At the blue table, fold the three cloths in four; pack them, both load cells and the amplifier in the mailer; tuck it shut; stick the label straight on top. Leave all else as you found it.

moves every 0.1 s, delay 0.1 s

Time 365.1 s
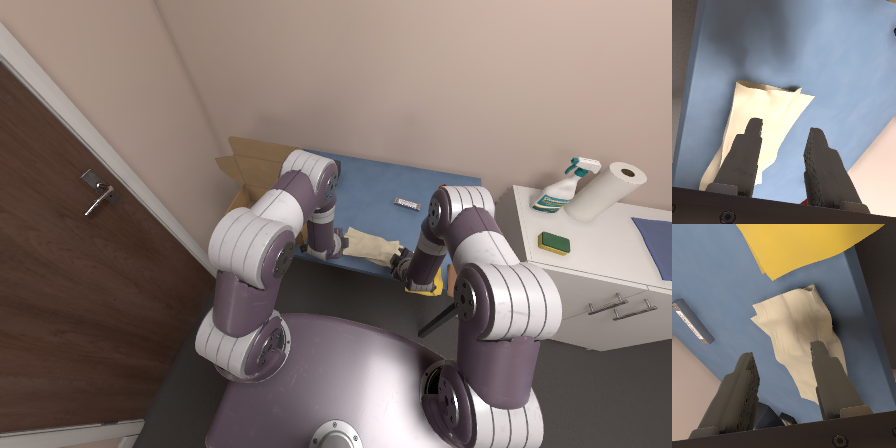C555 R553701355501577564450556434046e553588317 L503698370524582553497446584038e487582332

R500496504488512508500 L494492506483491504500
R500496504487512507500 L494494504483491504500
R500497503487512507500 L495495503483491505500
R499498502487513506504 L494495503483492505500
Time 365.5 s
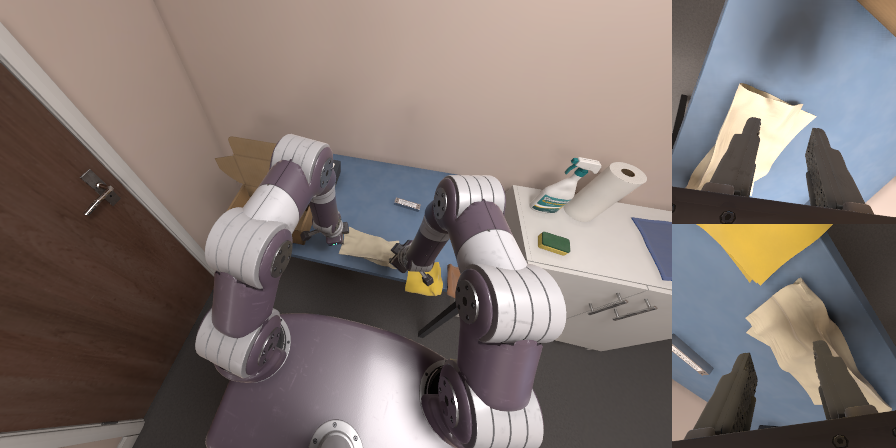C555 R553700357501587549433537436050e553581317 L501695372514593533488468594041e485575332

R499499502487513506500 L495495503483491505500
R498499502488512505500 L494495503485491505500
R499499501489511504500 L494495502488492504500
R498499501491509503500 L495496501491493503500
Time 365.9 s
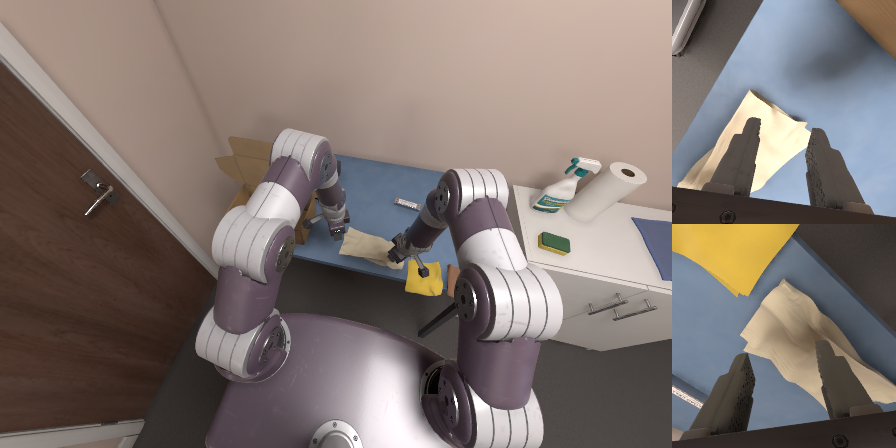C555 R553700358501594534421521443054e553579318 L499694374506599514479487597041e485575335

R498498502493508503504 L496497501493493503500
R499499501491509502500 L493496502495490502500
R499500500489511501500 L489495502497486501500
R498500501488513501500 L490496502499487500500
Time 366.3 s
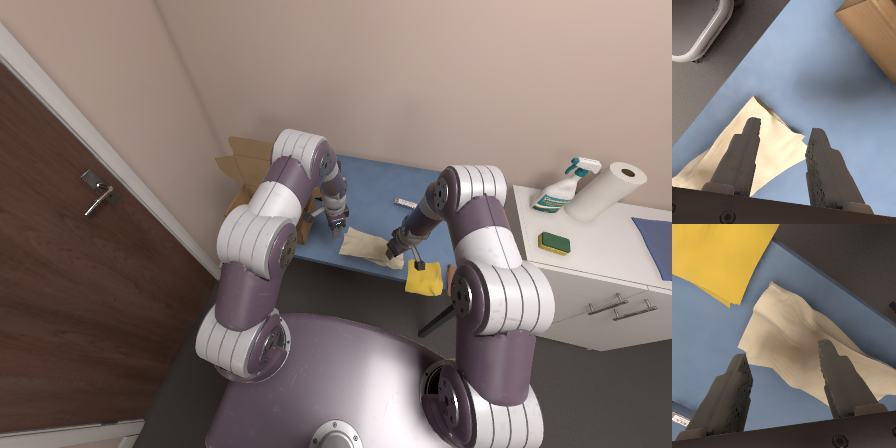C555 R552699359500598519412509453058e553579320 L497692375500600501467499594041e484577337

R498499502487514501500
R494499503490515501500 L499499499
R489500504494516501503 L501499499501500500500
R484501504497517500500
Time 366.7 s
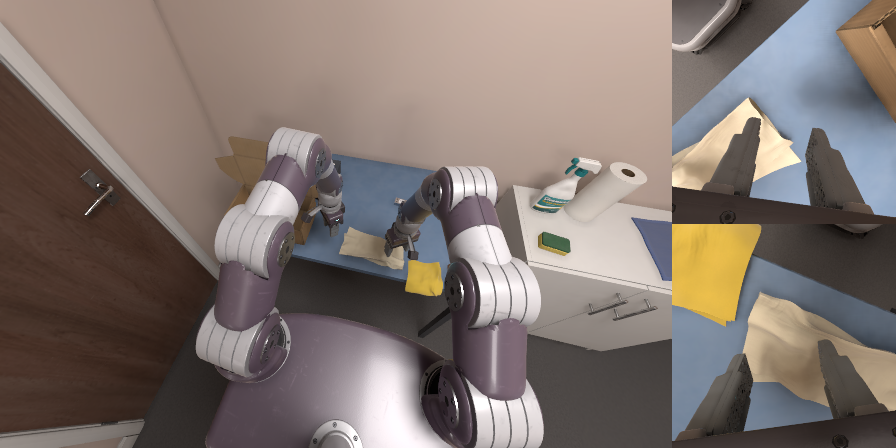C555 R551700360501600502404501471058e552583322 L494691375500600500456500590041e482576338

R482501505499518500500
R480502505500519500500
R480501506501519500500
R480501506501519500500 L500499499
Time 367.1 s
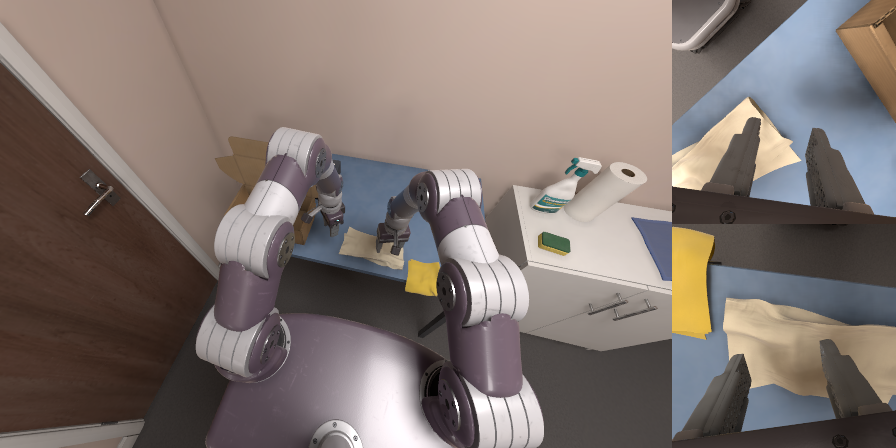C555 R544700363500600499400500497061e547586324 L494691375500600500456500590041e482576337

R480501506501519500500
R485501504500514500500
hold
hold
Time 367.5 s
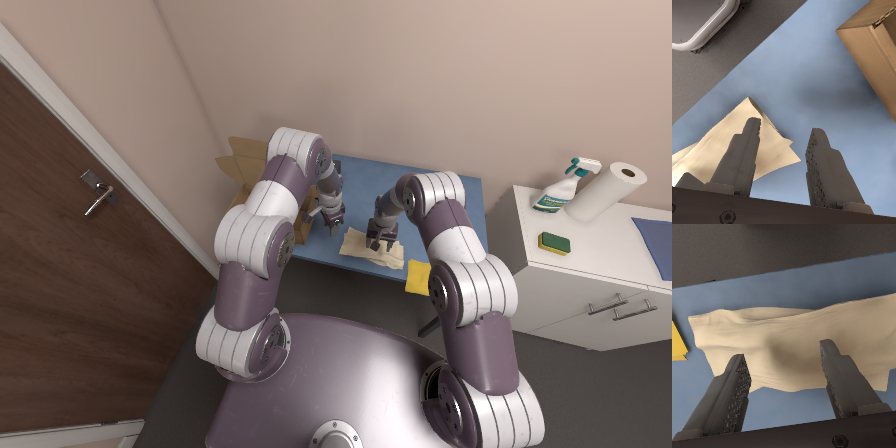C555 R536701365501600500403501522061e542588324 L494691375500600500456500590041e482576337

R501498499501500501500
hold
R500499499
R500500499500500500497
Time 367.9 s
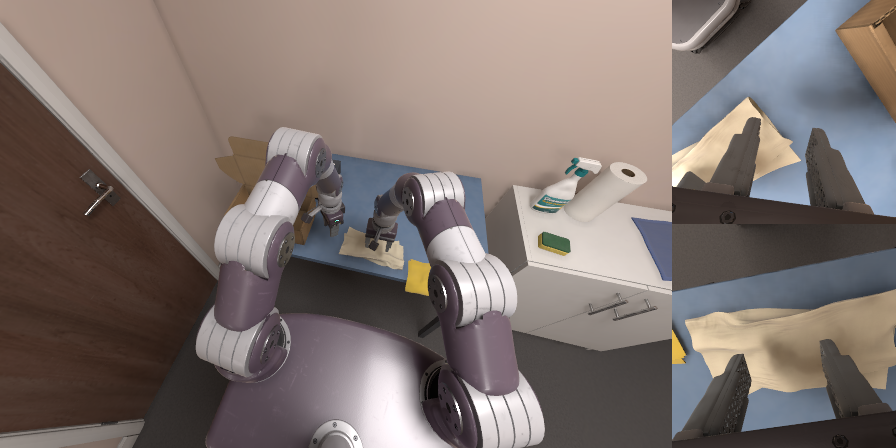C555 R536701365500600500403500523061e542588324 L494691375500600500456500590041e482576337

R504502500500500500497 L503503501500504500500
R511505501 L509510505501511500497
R516508501 L514515508502516500500
R518509501500500500495 L515517509502517499500
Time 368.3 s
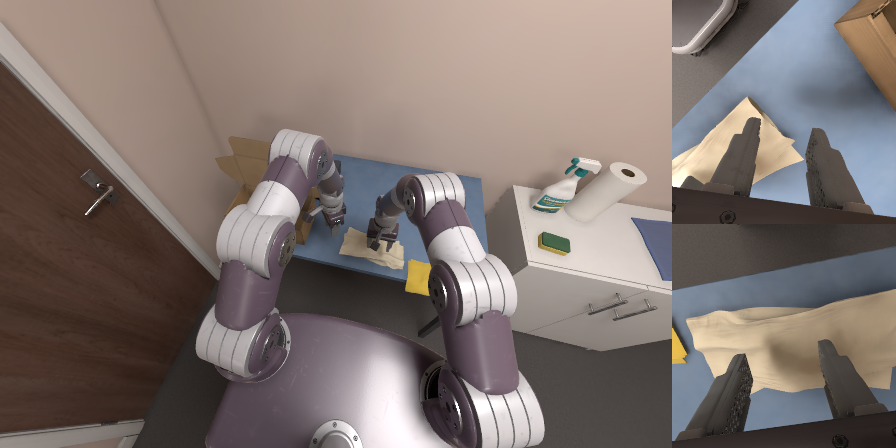C555 R538702366500600500403500523058e543589325 L496693377500600501462499593038e484578339

R518509501 L514516509502517499500
R517508501500500500497 L514516508502517500500
R517508501 L514516508502517500500
R517508501500500500497 L515516508502517500500
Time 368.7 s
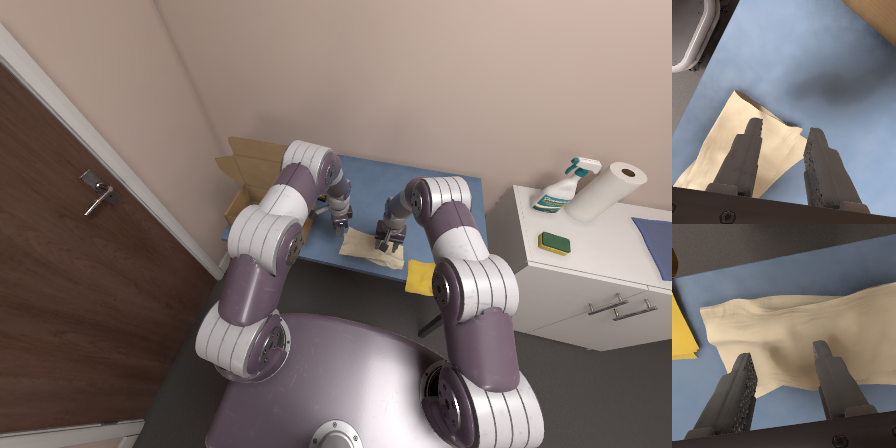C555 R545706367500600500403500523050e548593326 L502701381501600503486497599038e487586341

R516510502 L514517509503516499500
R512513503501500499497 L513519509504515499500
R510515503 L511521509504514499500
R508516504 L511521509505513499500
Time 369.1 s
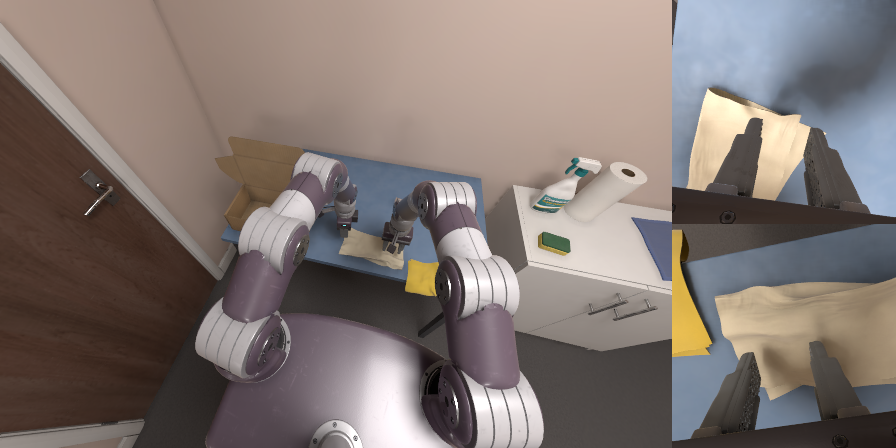C555 R551711368500600500403500523044e552597327 L508708385502600506510494599038e490595342

R506514503500500500500 L508515507504510499500
R503511501 L504507502
R501508499
R500506498
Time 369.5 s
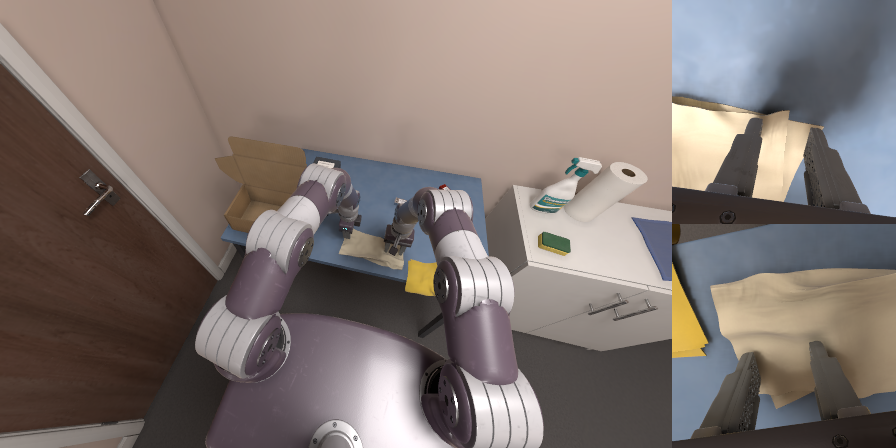C555 R554717369500600500403500523044e553604328 L511715388504599509524490597038e492602343

R500503499
hold
R500501499
hold
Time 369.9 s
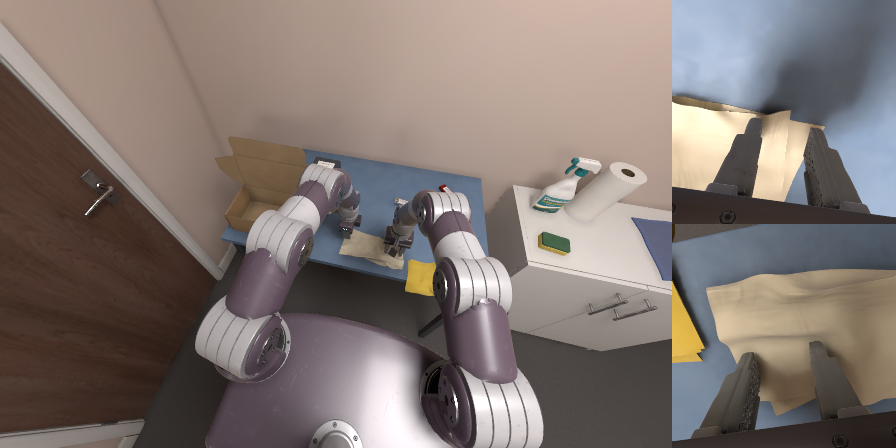C555 R554719370500600500403500523044e553605328 L511715388504599510523490597038e492602343

hold
L493501500498500501477
L486504500495500503462
L484506500493500503500
L487507500494500503500
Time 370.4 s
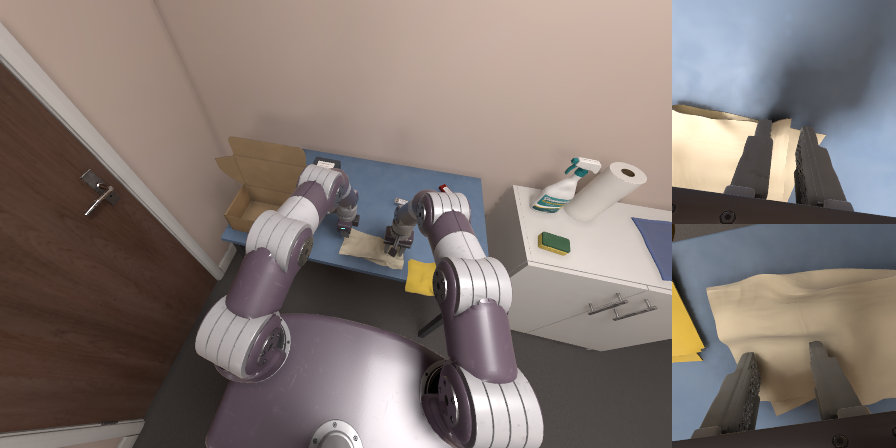C555 R554719370500600500403500523044e553605328 L508716388503600506523493597008e491604344

L492507500496500502500
L497506500
L499505499
L500504499
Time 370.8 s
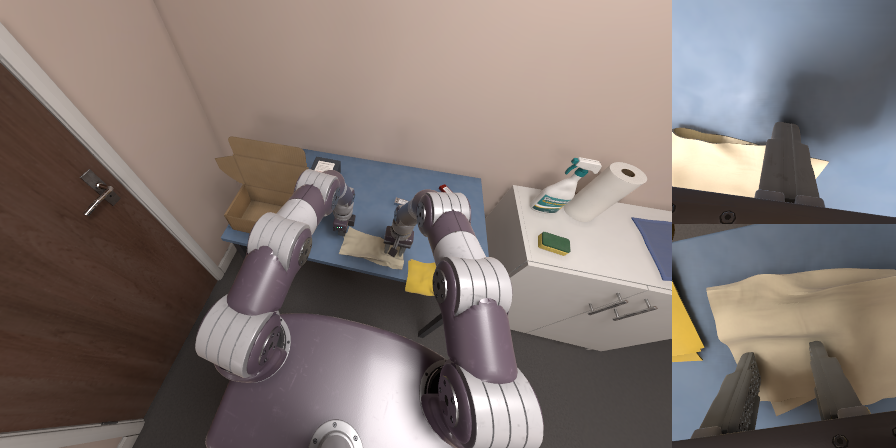C555 R554719370500600500403500523044e553605328 L505719388500600500524500597000e489609346

hold
L500501499
L499501502
L499501505
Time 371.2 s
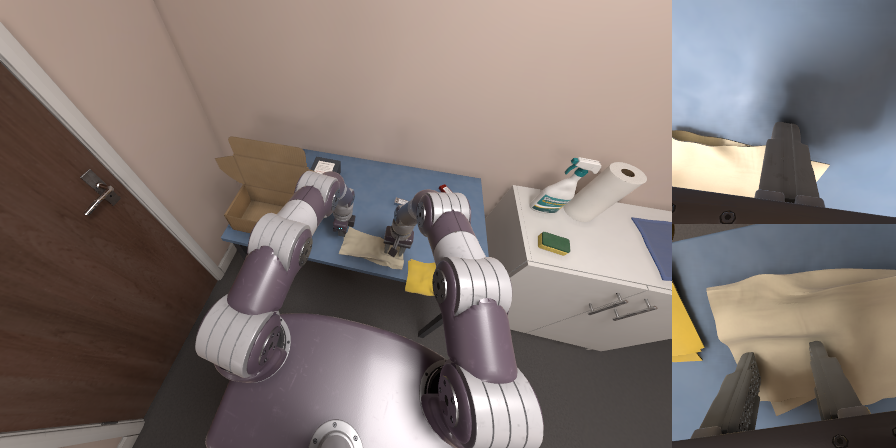C555 R554719370500600500403500523044e553606328 L505720389500600500524500597000e489610346

L500501507
L502501508
L502501509
L503501509
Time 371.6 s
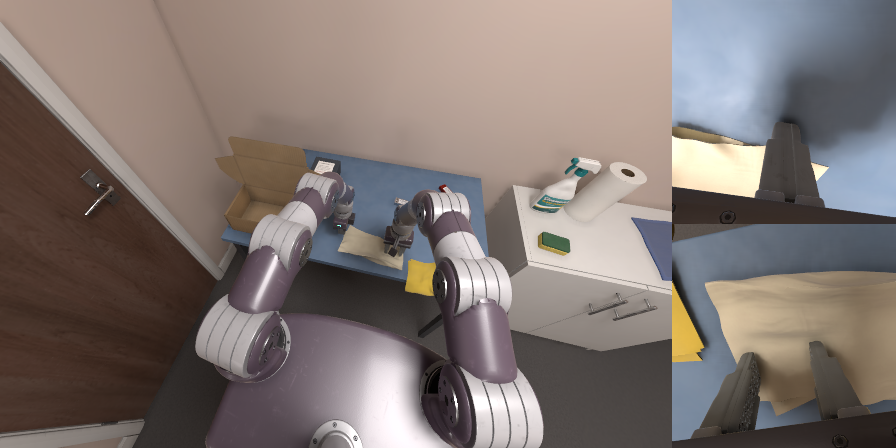C555 R554719370500600500403500523044e554606328 L505720391500600500524500597000e488612347

L504501510
L504501509
L504501508
L503500505
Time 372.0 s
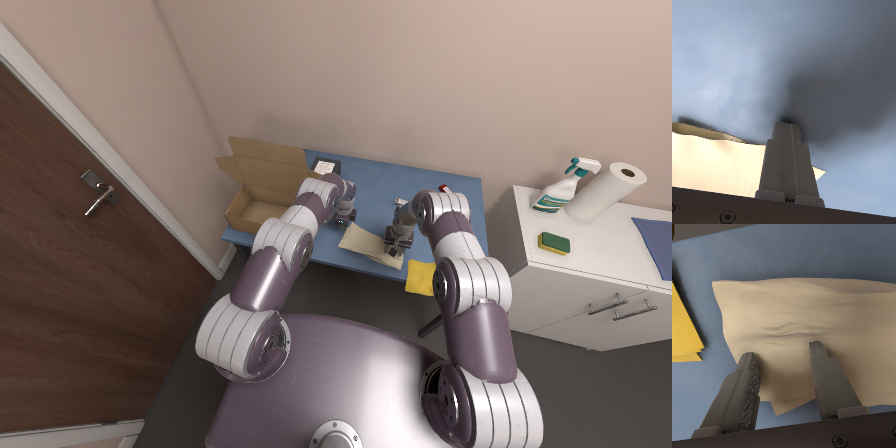C555 R554719370500600500403500523044e553606328 L506720396500600500524500597000e489616347

L502495502
L500488500501500500520
L499477495
L498470490
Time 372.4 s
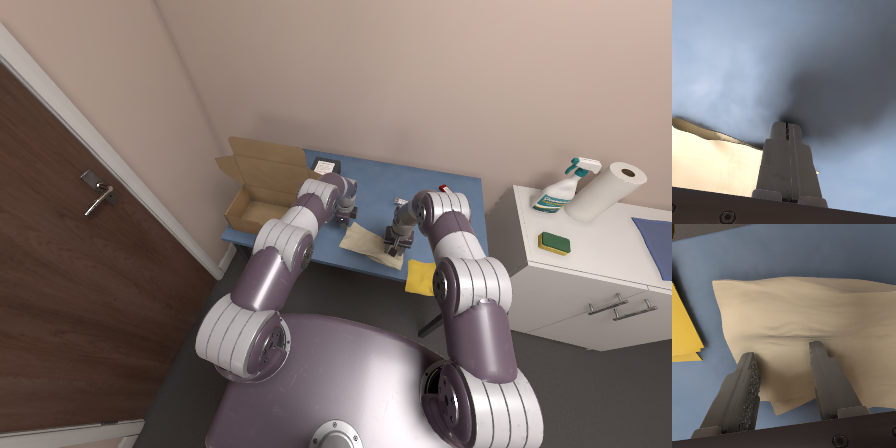C555 R554719370500600500403500524044e553605328 L507719397500600500524500597000e489616347

L499477492
hold
hold
hold
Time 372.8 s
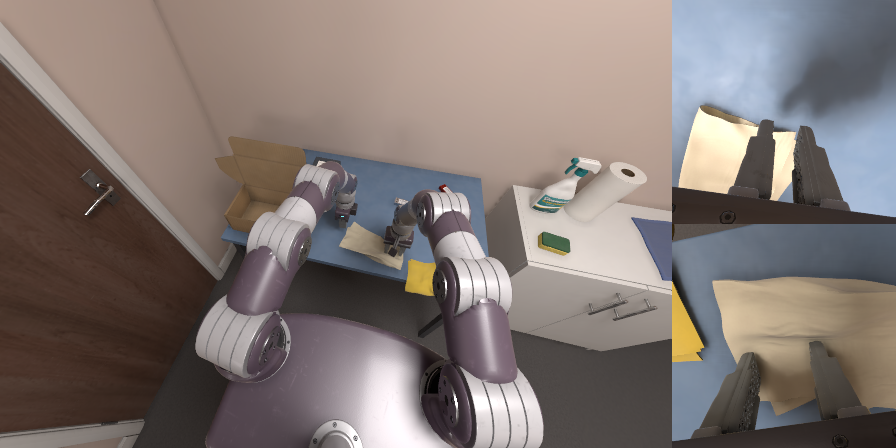C555 R554719370500600500403500523044e553605328 L506710395500600501524499597020e489605346

L502508497500504500512
L505517495500507500500
L505520496500507500500
L503516497500504500500
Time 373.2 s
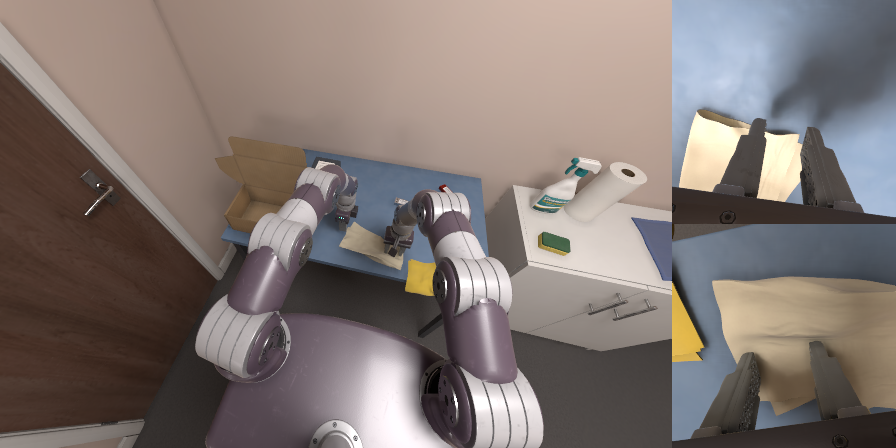C555 R554719370501600500403500523044e553605328 L507714394500600500529500596032e489608346

L501511498
L500507499
L500504499
hold
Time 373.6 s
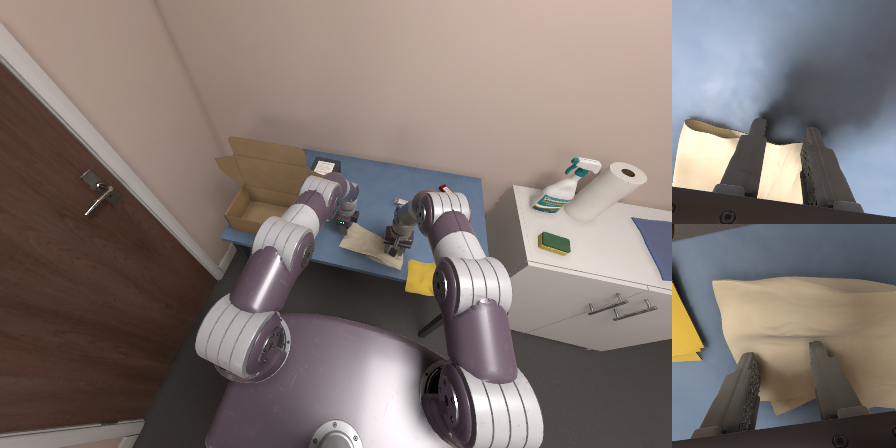C555 R554719370501600500403500523044e553605328 L508719393500600500532500595032e490614346

hold
L500500499500500500490
L500500500500500500490
hold
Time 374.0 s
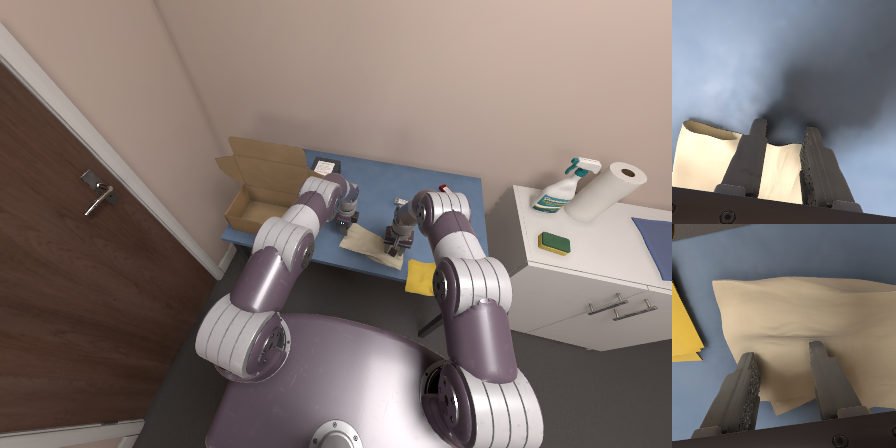C555 R554719370501600500403500523044e553605328 L508720393500600500532500595022e490614346

hold
L500499500500500500490
L500499500500500500490
L500499501501500500497
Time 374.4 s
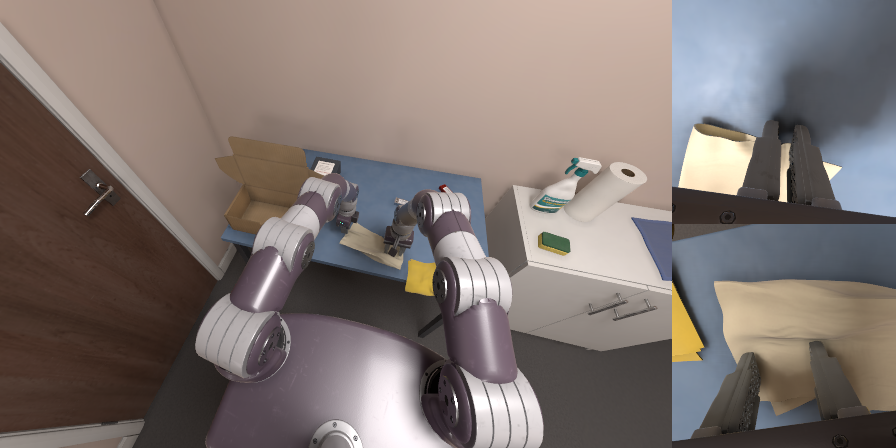C555 R554719370500600500403500523044e553605328 L508720393500600500532500595012e490615346

hold
L500499500500500500495
L501499500
hold
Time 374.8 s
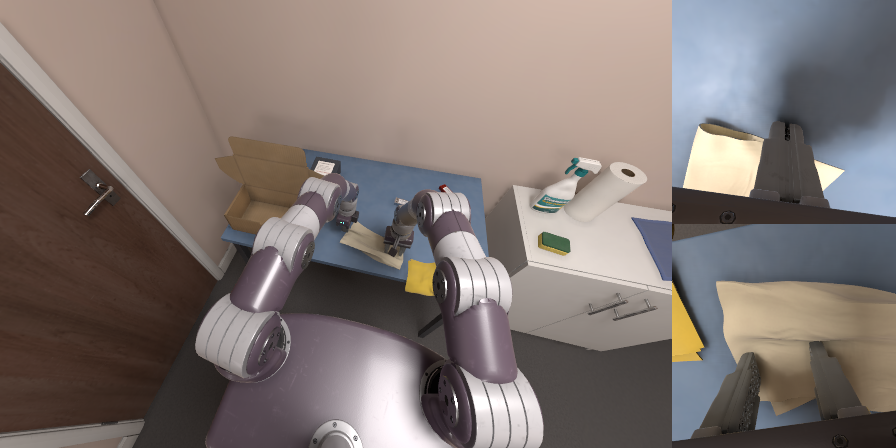C555 R554719370500600500403500523044e553605328 L508720394500600500532500595002e490615346

L500500500
L500499500
L500496499
L499492498
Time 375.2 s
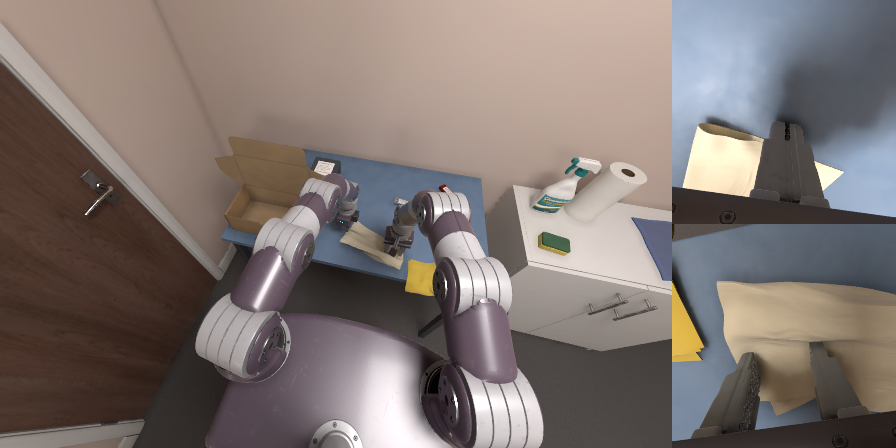C555 R554719370500600500403500523044e553605328 L509720394500600500532500595002e490615346

L498486496
L498483495
L499488496
L500495497
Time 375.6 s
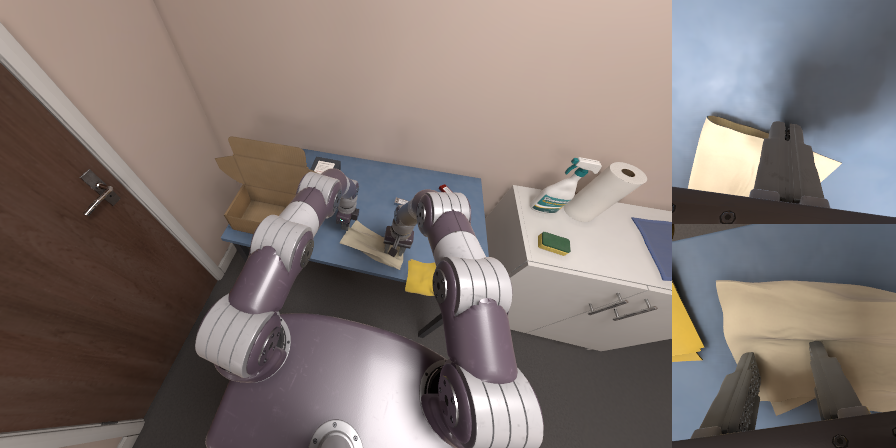C555 R554719370500600500403500523044e553605328 L508715393500600500532500595002e490610346

hold
hold
L498493496500502500500
L497487492500504500500
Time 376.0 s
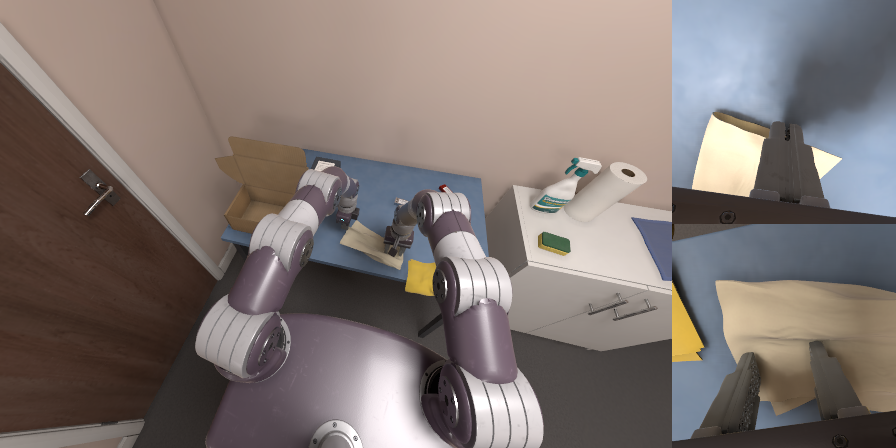C555 R554719370500600500403500523044e553605328 L508714393500600500532500595002e490608346

L497483491500504500500
L498484490500504500500
L498484491500505500500
L497485491500505500500
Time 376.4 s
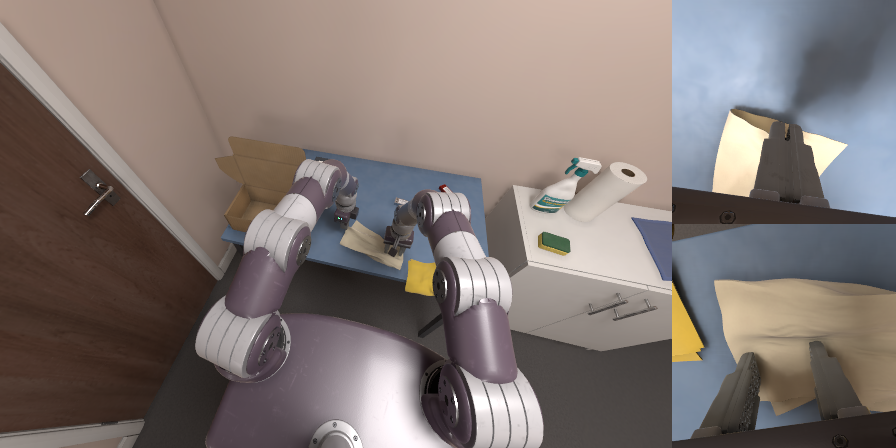C555 R554719370500600500403500523044e553605328 L507707389500600501538499593002e490600345

L496485490500504500500
L495485490500504501500
L495485489499504501500
L495485490499504500500
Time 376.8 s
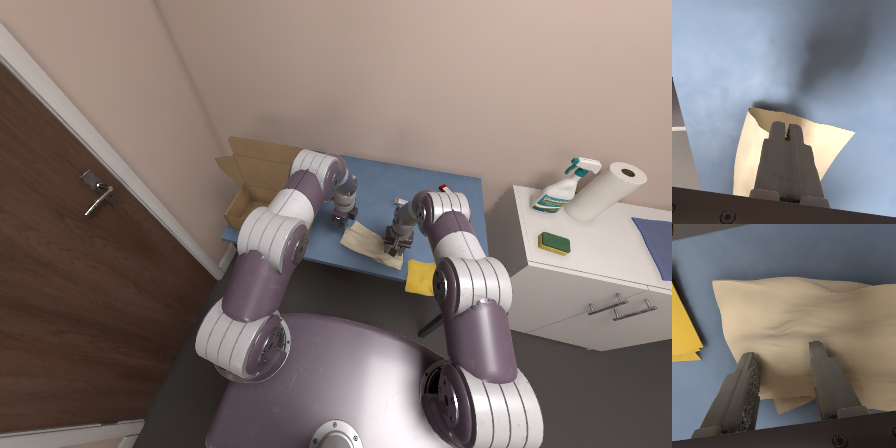C555 R554719370500600500403500523044e553605328 L506702386500600501544499590002e489592343

R500501497 L495484490500504500500
L495485491500505500500
L497490494
hold
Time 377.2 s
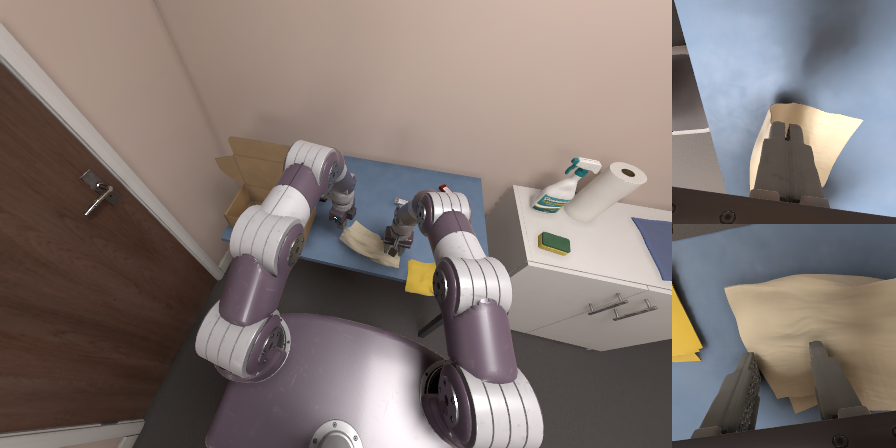C555 R554719370500600500403500523044e553605328 L504696382500600500549499587002e488585340

hold
hold
L499498499
hold
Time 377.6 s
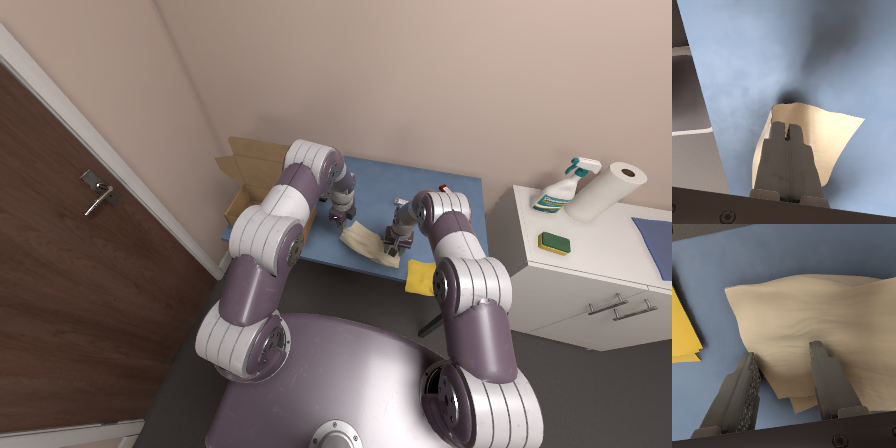C555 R554719370500600500403500523044e553605328 L504696382500600500549500587002e488585340

hold
L504502505
L508506511500501500500
L510508513
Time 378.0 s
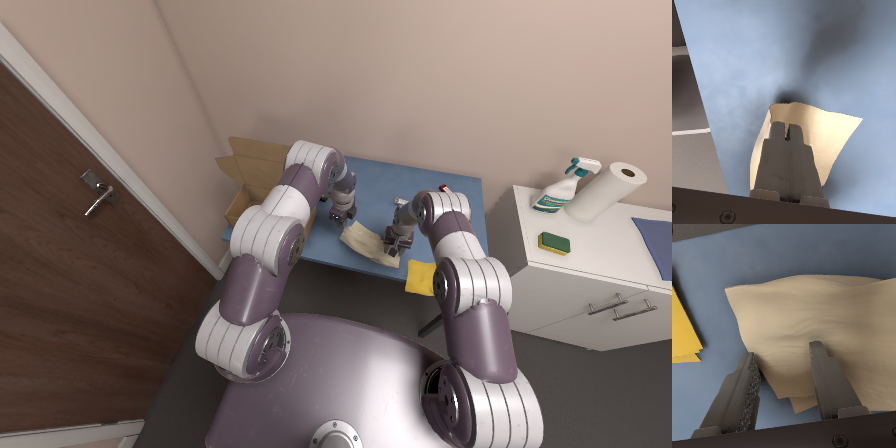C555 R554719370500600500403500523044e554605328 L505697383500600500549500587002e488585341

L510508513500501500500
L510509512
L509510512501501500500
L508511512
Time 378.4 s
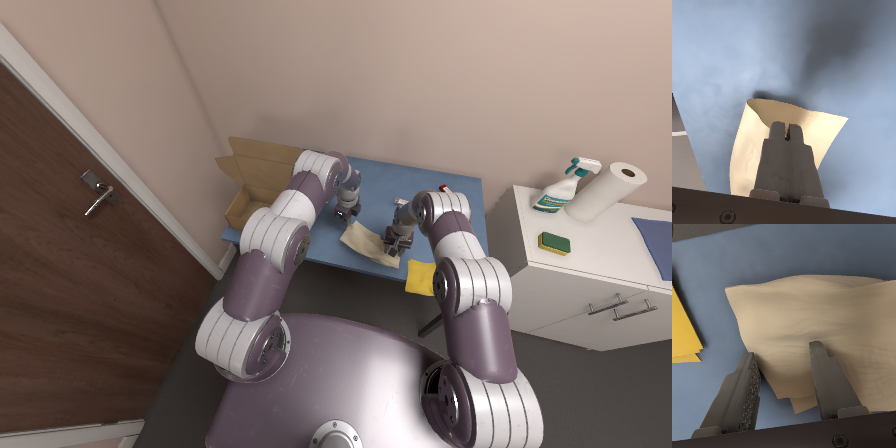C555 R554719369500600500403500523044e553605328 L509701389500600499551501586002e490593343

L507512511
L507512511
L507513511
L507513511
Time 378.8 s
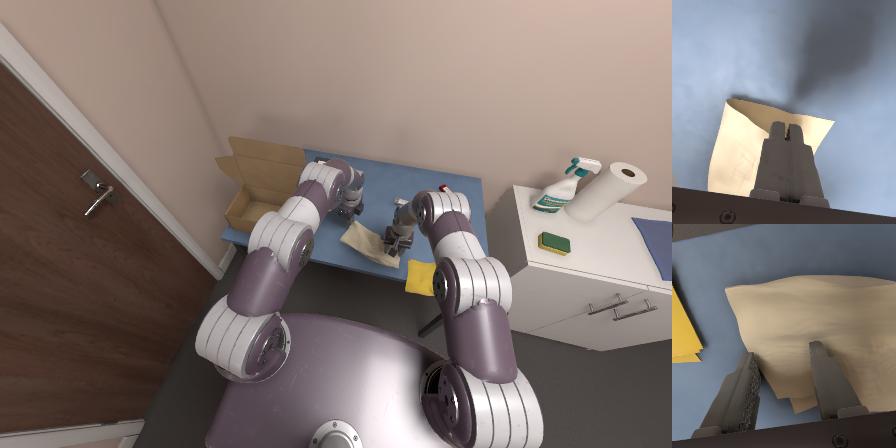C555 R554719369500600500403500523044e553605328 L512706394500600500551500586002e491602345

L506514510
L505514509
L505515508
L505516508
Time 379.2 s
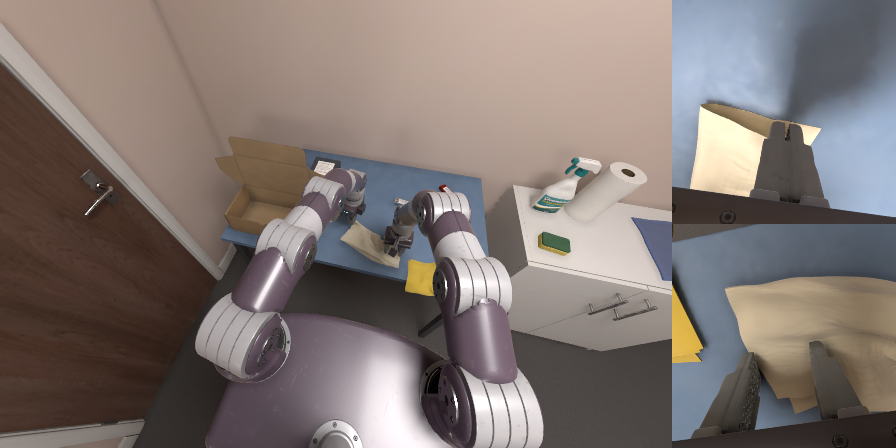C555 R554719369500600500403500523044e553605328 L514712399500600500551500586002e492614346

L505515507
L503509503
Le501508501
hold
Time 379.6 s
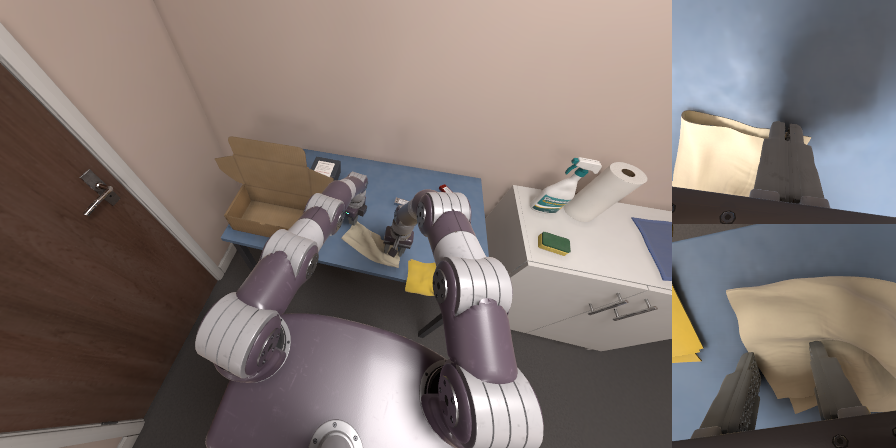C555 R554719369500600500403500523044e553605328 L516717401500600500551500586002e492627345

hold
L498503498
L497507497
L497507497
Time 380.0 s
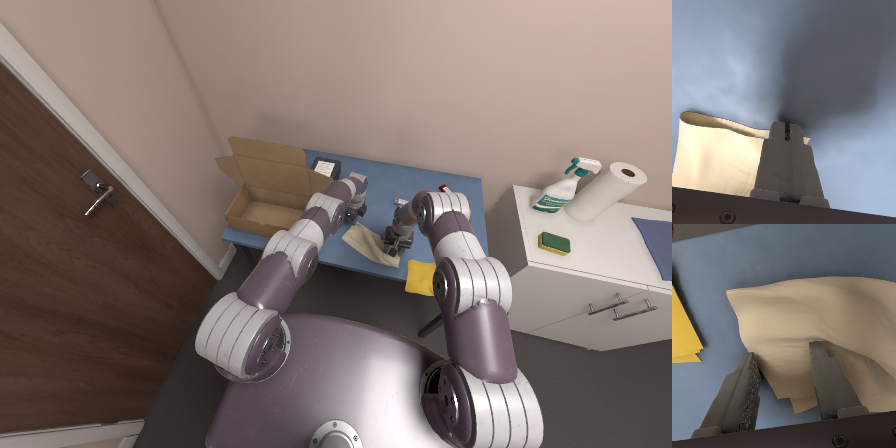C555 R554719369500600500403500523044e553605328 L516718401500600500551500586002e492627345

L498504498500500500510
hold
L499501498500500500510
hold
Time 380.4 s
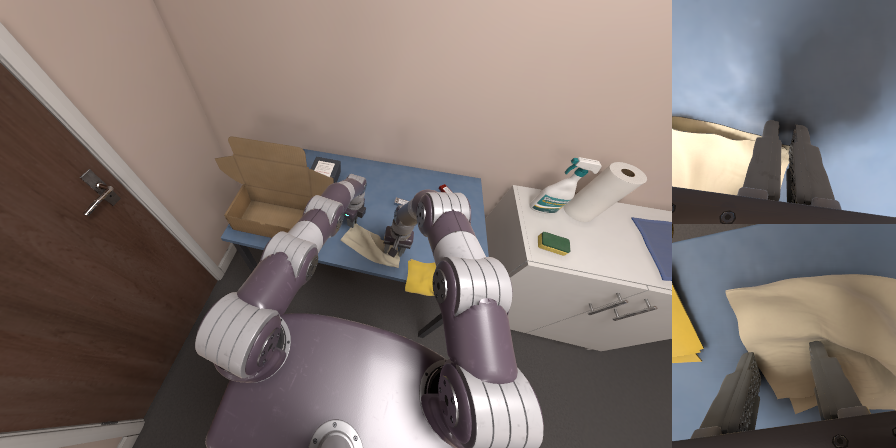C555 R554719370500600500403500523044e553605328 L515720401500600500551500586022e492629345

L498501498
L495502497500497500500
L493501495500494500500
L491502492500493501500
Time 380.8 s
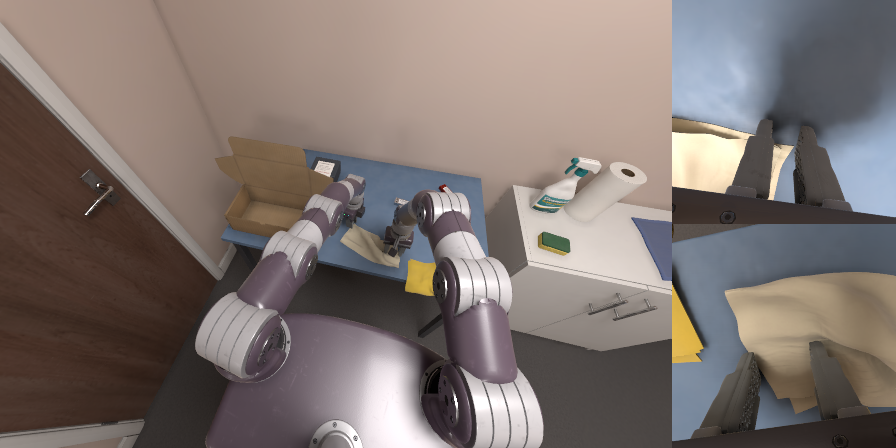C555 R554719370500600500403500523044e553605328 L514720401501600500548500587022e491628345

L490502489500493501503
L490502488500493500503
R500500498500500500503 L490501488500493500500
R499494498 L492497490
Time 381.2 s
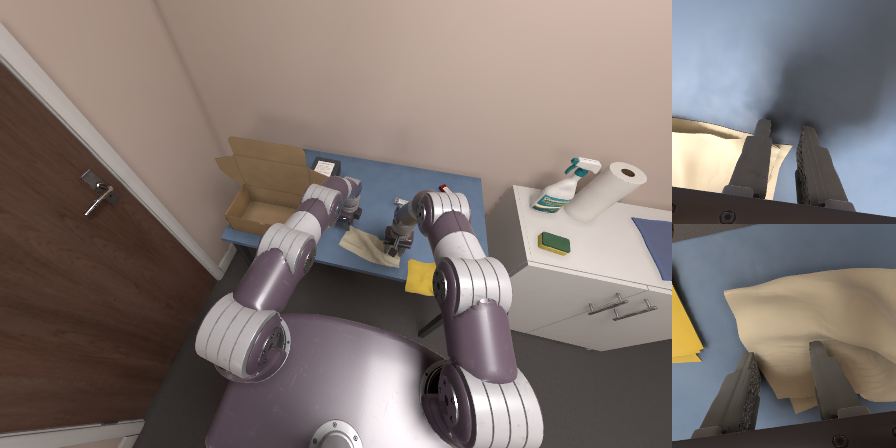C555 R554719370500600500403500523044e553605328 L511720398501600500539499592024e491620346

R497487498500501500505 L495491493500498501505
R491476499500503500500 L494480493500494501500
R483470498500506500506e496487497 L491470489500489500504e498460502
R473468498500509500500e483475496 L485464482500488500500e498473502
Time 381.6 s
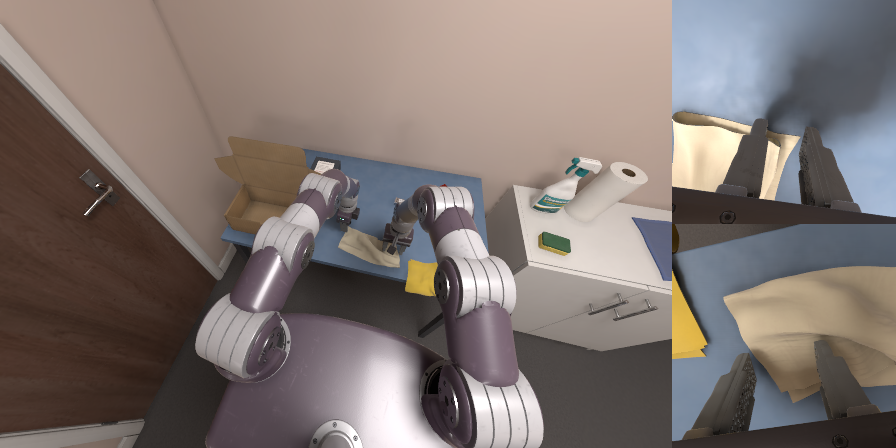C556 R551713369500600500404500526058e552601327 L508715394500600500532500595034e490612346

R467472498500510499504 L480464475500489500500
R464480498500509499500 L476465470500491500500
R468488498500506500500 L477469470500493500500
R480495499 L485481480499496500500
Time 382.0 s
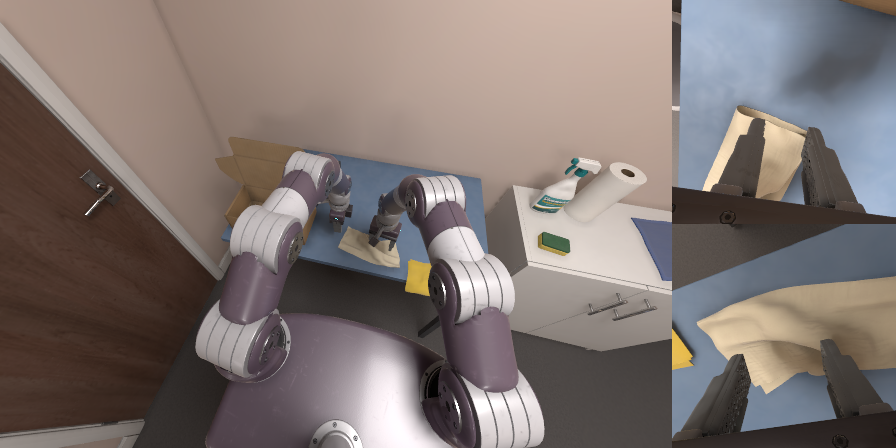C555 R538703369501600500408501539062e544592326 L500701385500600501518499598034e486593342

L495492491499498500503
L500499498
hold
hold
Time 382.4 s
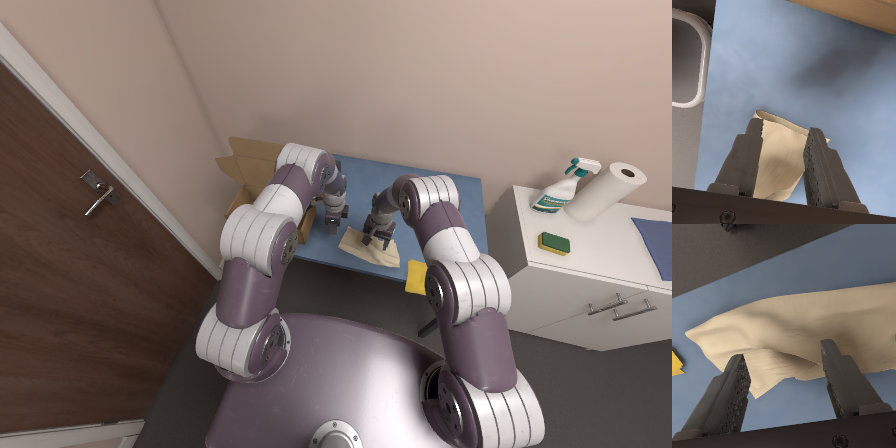C555 R535703369500600500408500540062e541591325 L498698382501600500515499599037e484586339

hold
hold
hold
R497507502500497500500 L497498494500501500500
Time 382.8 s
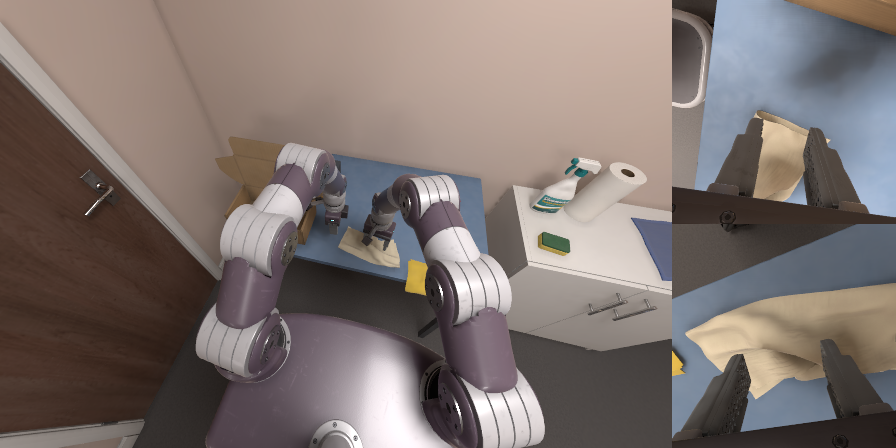C555 R535702369500600500408500540062e541591325 L498698382500600500515500599037e484586340

R494516506500493500500 L494498489
R492520508500492500500 L492498487500501500500
R492520508500492500500 L491498486500502501500
R494521506500494500500 L491498486
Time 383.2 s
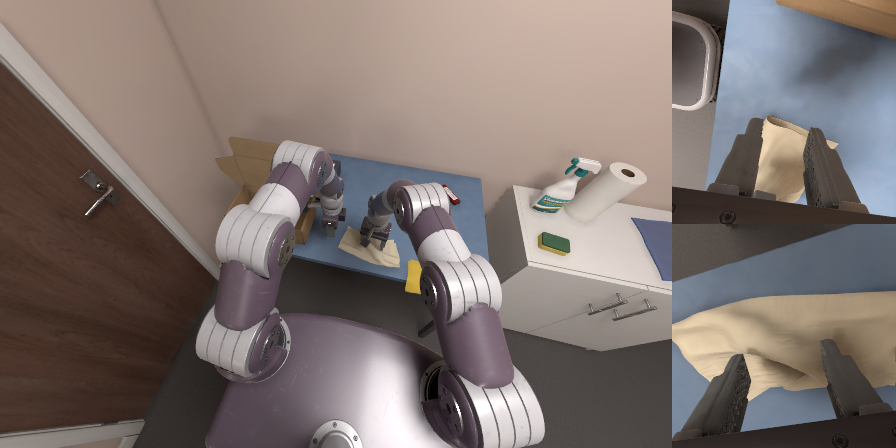C555 R532709371500600500405501532062e540598326 L495697378501600501516499599037e483584338

R497521504501496501500 L492498486500501500500
R500517502 L491498486500501500500
R501513501501500500500 L491498487500502500500
R500510500 L492498486
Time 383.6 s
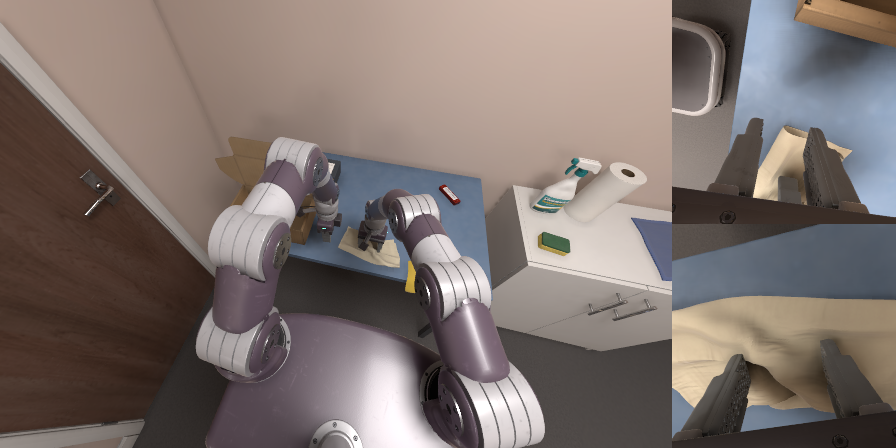C555 R531717373500600500404500527062e539607328 L492697373500600501518499598037e481580336

R500508499 L493498487499501500500
L495498491
R500503498
hold
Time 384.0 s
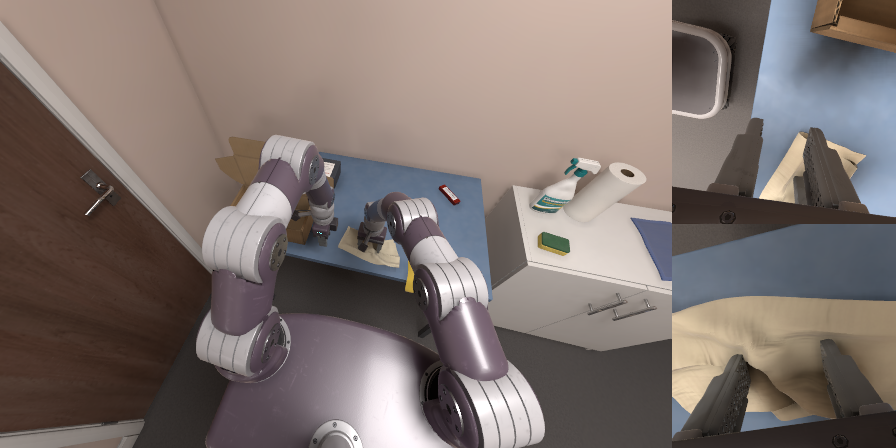C555 R531719374501600500404501527062e539610328 L489696369500600500520500598037e480578336

hold
R501503498500500501490
R502503497500500501490
R502504497500500501492
